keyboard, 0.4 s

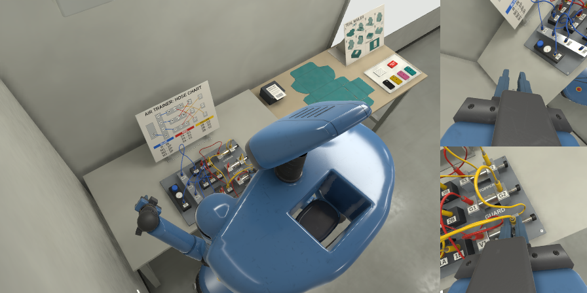R 227 1517 795, -24 72 65, 94 0 34, 11. L -260 1279 524, -18 74 65, 81 49 -33, 22. Base. Camera 1586, 3 85 53, 100 -4 0

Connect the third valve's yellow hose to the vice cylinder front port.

R> s1 z11
